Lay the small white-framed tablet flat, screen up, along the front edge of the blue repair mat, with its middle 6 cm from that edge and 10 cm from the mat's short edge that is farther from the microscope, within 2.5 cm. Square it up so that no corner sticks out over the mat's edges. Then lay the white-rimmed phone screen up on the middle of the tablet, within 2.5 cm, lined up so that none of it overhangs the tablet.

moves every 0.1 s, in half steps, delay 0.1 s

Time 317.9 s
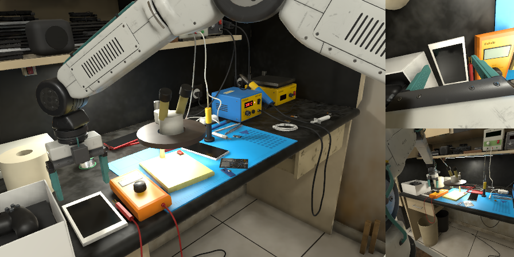C521 R429591394500600499579500561099

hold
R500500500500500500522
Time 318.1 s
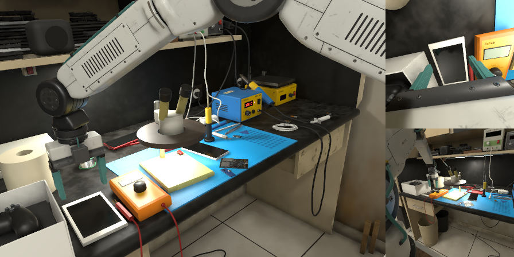C521 R429591394500600499579500561088

hold
hold
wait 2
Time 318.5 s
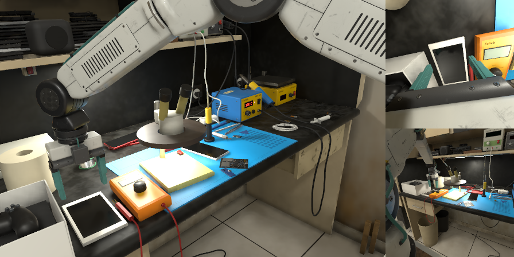C521 R429591394500600499579500561092

hold
R500508500
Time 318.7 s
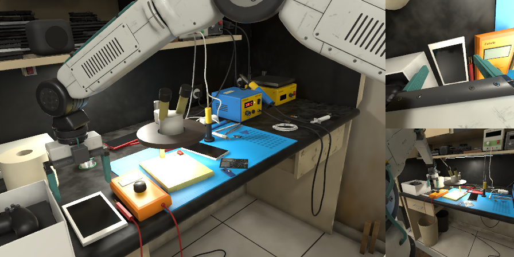C521 R429591394500600499579500561110

R499524498
R499536498500502500500
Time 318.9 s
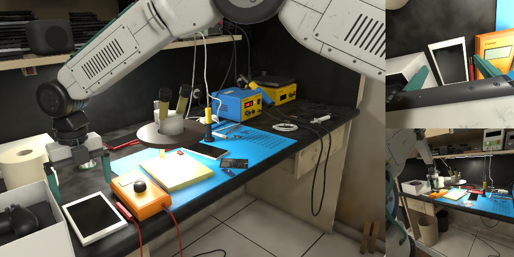C521 R429592394500600499579500561110

R499540498
R499538498500502500500
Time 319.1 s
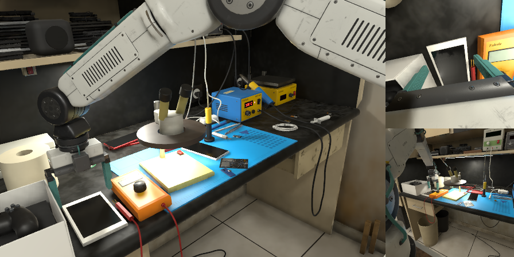C521 R429596394500600499579500561110

R499530498
R500522500
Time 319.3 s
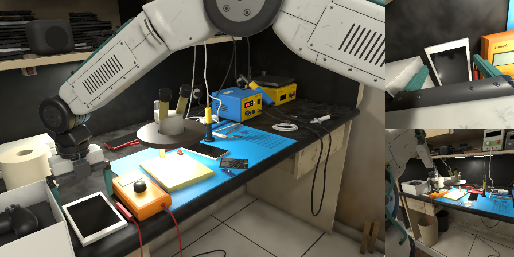C521 R429600394500600500580500560110

R501516502
R500510500
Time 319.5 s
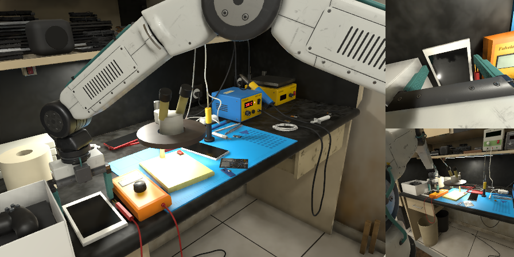C521 R429603394500600499580500560110

R500504500
hold
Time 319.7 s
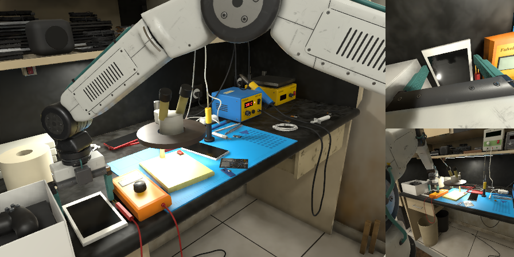C521 R429604394500600499580500560110

R500500500500500500478
hold
hold
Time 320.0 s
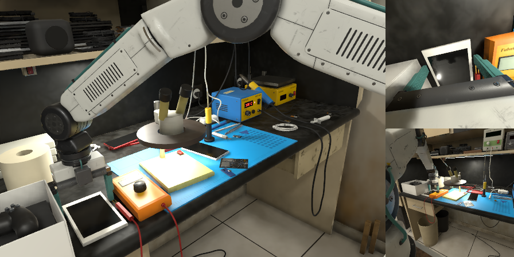C521 R429604394500600499580500560110

hold
R500498500
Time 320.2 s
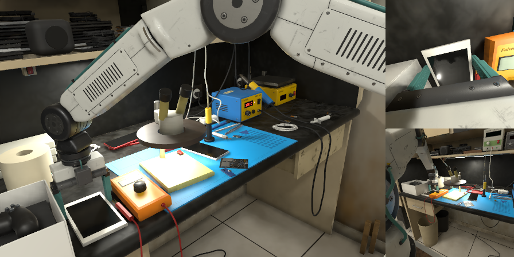C521 R429604394500600500580500560099

R500488500
R500472500
R501456502
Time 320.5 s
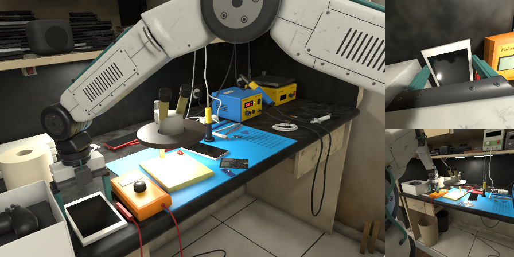C521 R429603394500600500580500560099

R503446500
R503450500
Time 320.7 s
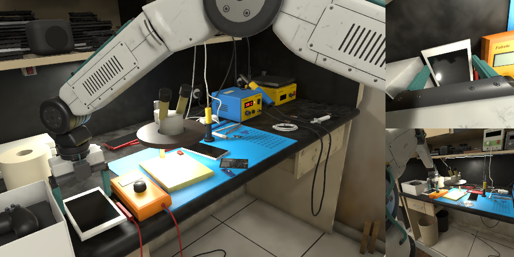C521 R429599394500600500580500560100

R501460502
R501480502
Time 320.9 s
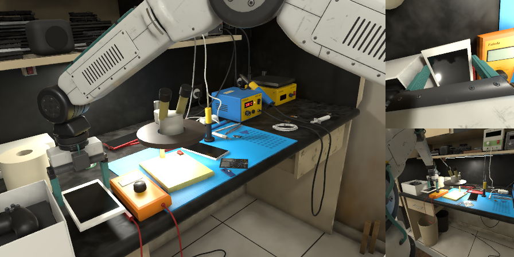C521 R429593394500600500580500560100

R500490500
hold
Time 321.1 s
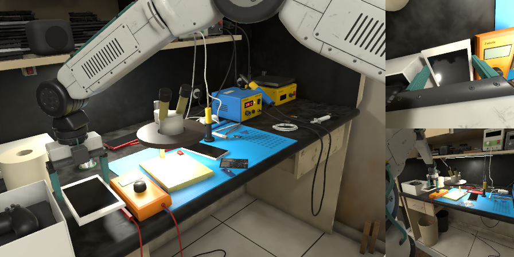C521 R429591394500600500580500560100

hold
R520488483500494500500
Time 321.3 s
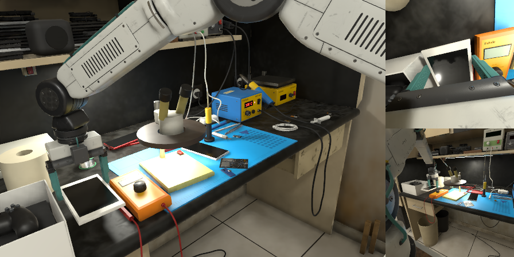C521 R429591394500600500580500560100

R541478465500486500500
R564468453500478500500
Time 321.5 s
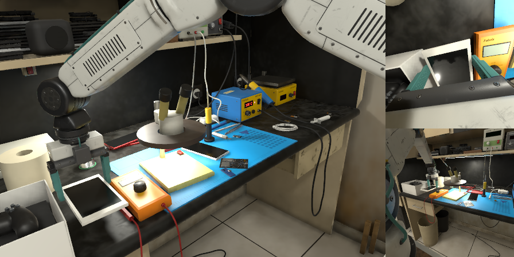C521 R432589391500600500578500563100

R582468452499472498500
R592466457499470498500
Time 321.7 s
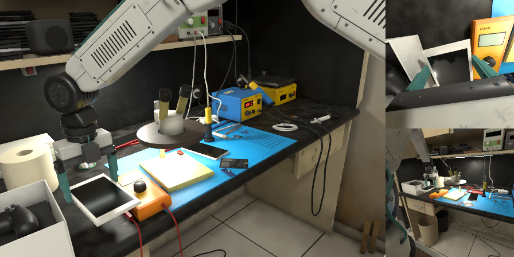C521 R440586386499600500571500570100

R600474466499470498500
R606480479499470498500
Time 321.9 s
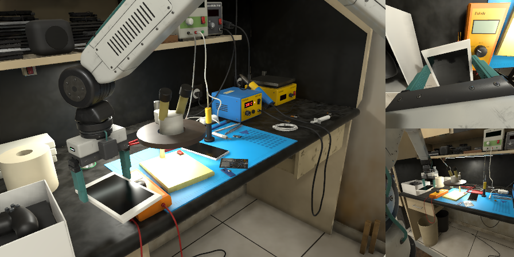C521 R450583382499600500563500578100

R609486489499470498500
R608492502499470498500
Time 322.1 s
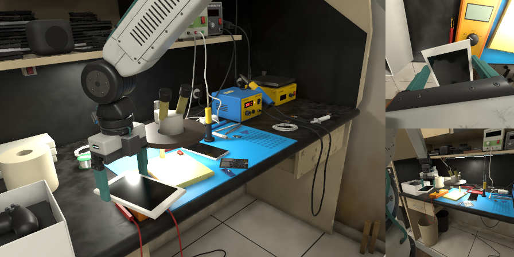C521 R462581380499600500553500585100

R608496512499472498500
R607500523498472497500
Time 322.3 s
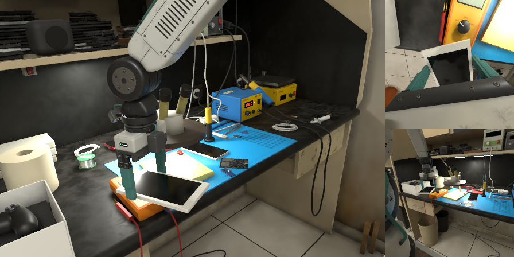C521 R474581381499600500543500590100

R605502532500470497500
R601504540500470497500
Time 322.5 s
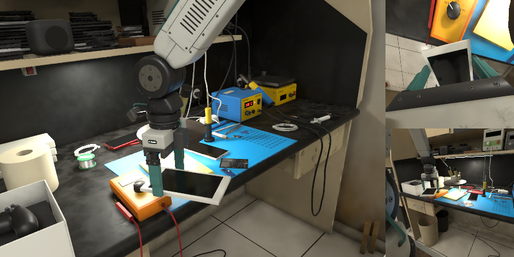C521 R485581383499600499533501595100

R599506546500470497500
R595508554499470498500
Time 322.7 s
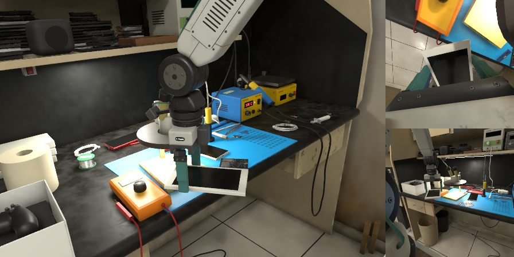C521 R497582388500600500521500598100

R590508558500470500500
R586510566502470499500
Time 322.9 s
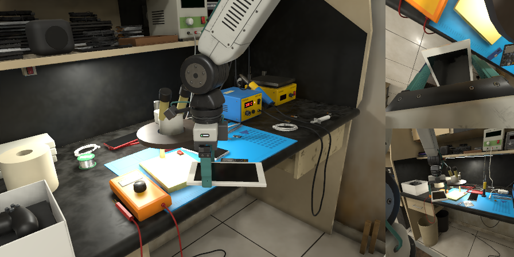C521 R507583394500600499510501600100

R582510571500472497500
R577508577500472497500
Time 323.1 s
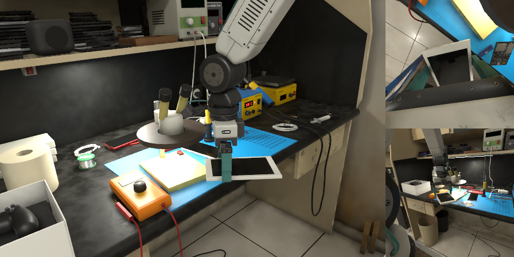C521 R516584401500600500498500600100

R573506583502470499500
R567506587502470499500
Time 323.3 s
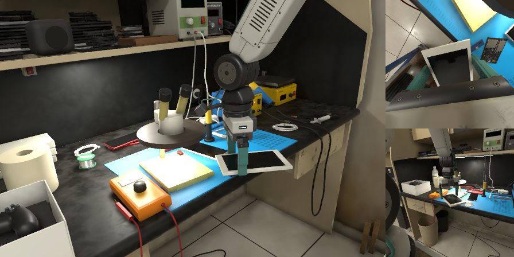C521 R525585410500600499487501599100

R562506591500470497500
R556506596500470497500
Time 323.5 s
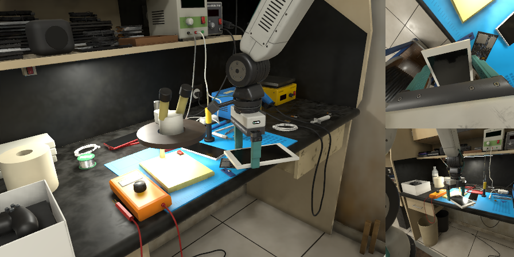C521 R532586419500600499475501597100

R552506598502470499500
R546506600502472499500
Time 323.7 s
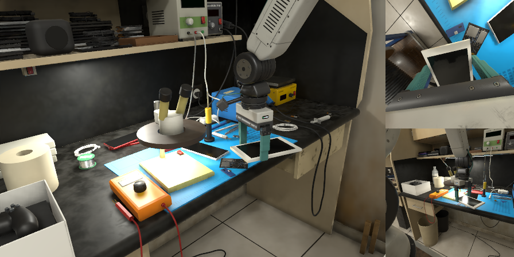C521 R538587429500600499464501593100

R541508604500472500500
R535514606500470500500
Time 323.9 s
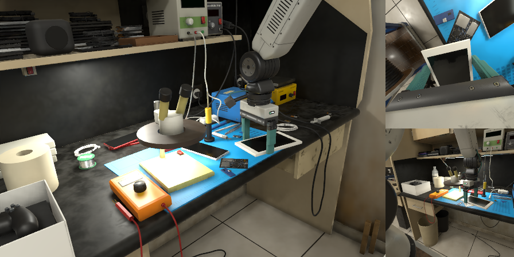C521 R543588440500600499454501589100

R531520606502470499500
R524532599502476499500
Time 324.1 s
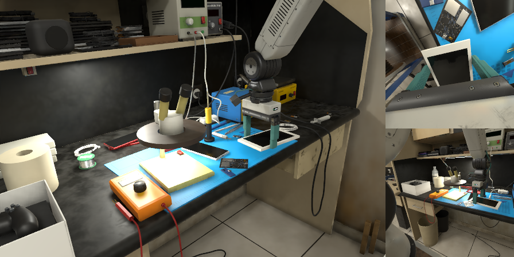C521 R547590451500600499444501583100

R518544586502482499500
R511548559502490499500
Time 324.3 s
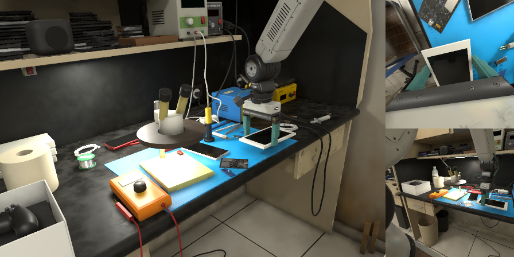C521 R550594461500600499437501577100

R505544531
R501530512
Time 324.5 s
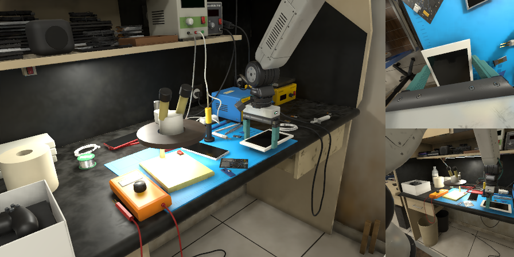C521 R551599467500600499434501575100

R498518504503500500510
hold
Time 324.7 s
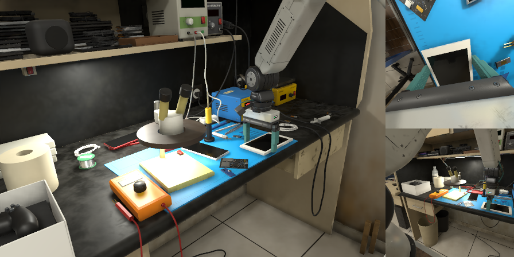C521 R551602467500600499434500575100

hold
hold
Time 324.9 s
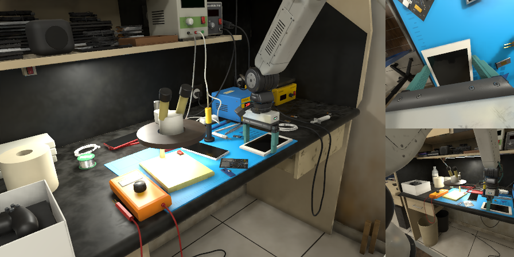C521 R551603468500600500434500575100

hold
hold
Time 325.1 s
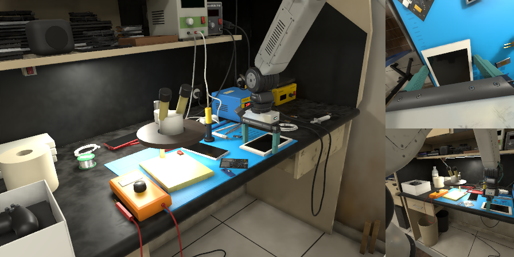C521 R551603468500600500434500575110

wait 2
R499484498500502500500
R499468498500506500500
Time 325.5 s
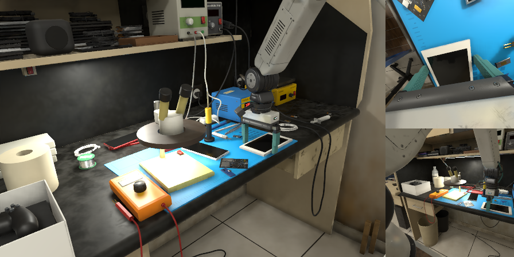C521 R551603468500600500434500575110

R496462501500516500500
R491464502499528498480
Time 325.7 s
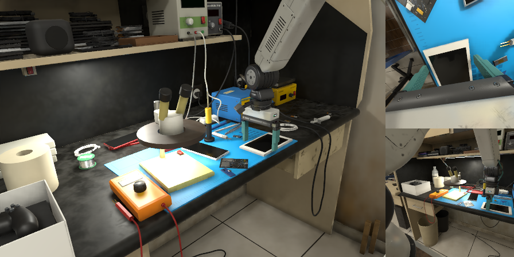C521 R550599467500600500436500577110

R484466499499534498500
R476472498500536500500
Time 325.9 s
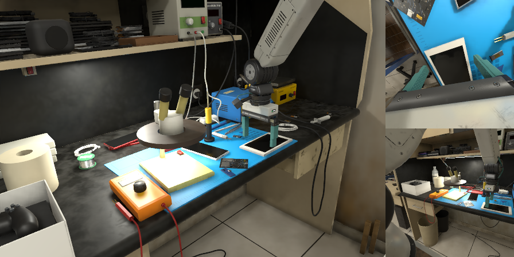C521 R550595468500600500444500583110

R469480498500536500500
R464488499500536500500
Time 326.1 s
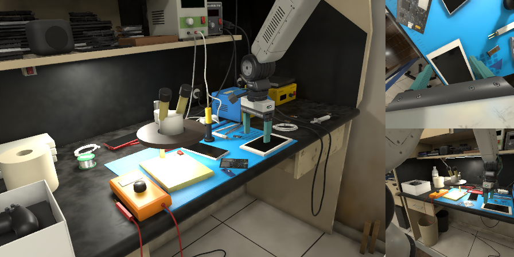C521 R547592467500600500456500590090

R460496497500536500500
R460498497500536500500
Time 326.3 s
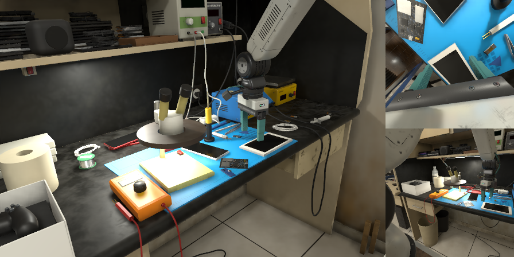C521 R543591467501600500469500595090

R460498497500536500500
R462498496500534500500
